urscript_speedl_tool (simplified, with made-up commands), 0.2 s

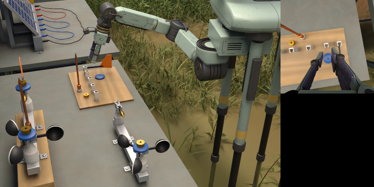R -233 744 1606, -33 94 -4, -17 -2 99, 24. Base. Camera 859, 0 51 86, 100 1 0

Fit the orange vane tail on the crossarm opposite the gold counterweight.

speedl(in_tool([-0.005, 0.157, 0.069, 0.22, 0.02, -0.34]), a=5)
rq_move(203)
set_base([0.000, 0.000, 0.00])
